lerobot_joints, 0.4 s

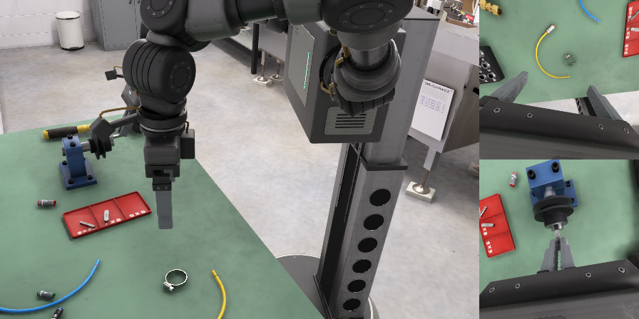R joints 104 8 -109 98 -61 -14 158, 593 -17 108, 43 17 -89, 36 -93 0, 7. L joints -25 134 19 107 -65 34 132, 449 476 247, 0 0 -100, 0 -100 0, 110. Torso joints 713. Camera 407 1024 653, -11 -84 -52, -99 10 4
{"right_j1.pos": 104.3, "right_j2.pos": 8.2, "right_j3.pos": -108.7, "right_j4.pos": 98.0, "right_j5.pos": -61.5, "right_j6.pos": -14.0, "right_j7.pos": 158.1, "right_grip.pos": 6, "left_j1.pos": -24.5, "left_j2.pos": 134.4, "left_j3.pos": 19.5, "left_j4.pos": 106.6, "left_j5.pos": -65.1, "left_j6.pos": 34.0, "left_j7.pos": 131.7, "left_grip.pos": 100, "t1.pos": 713.0}

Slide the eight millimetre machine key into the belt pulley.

{"right_j1.pos": 103.8, "right_j2.pos": 7.8, "right_j3.pos": -108.8, "right_j4.pos": 96.3, "right_j5.pos": -61.0, "right_j6.pos": -13.8, "right_j7.pos": 157.0, "right_grip.pos": 0, "left_j1.pos": -24.6, "left_j2.pos": 134.4, "left_j3.pos": 19.5, "left_j4.pos": 106.5, "left_j5.pos": -65.1, "left_j6.pos": 34.0, "left_j7.pos": 131.7, "left_grip.pos": 100, "t1.pos": 713.0}
